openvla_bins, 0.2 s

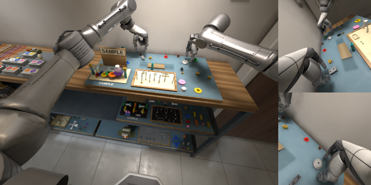R 305 -216 699, 0 68 73, -1 -73 68, 34, tips 13 16 134, 16 85 135, 7 47 81, -11 43 71. L 12 -276 734, 0 68 73, -98 13 -12, 14, tips 15 -29 134, 17 -72 135, 7 -47 80, -11 -43 71. Base. Camera 1296, 0 -68 -74

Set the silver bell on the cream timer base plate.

122 132 137 128 128 128 82 128 128 128 128 128 128 128 128 128 128 128 128 128 128 128 128 128 128 35 128 128 128 128 128 128 128 128 128 128 128 128 128 128 128
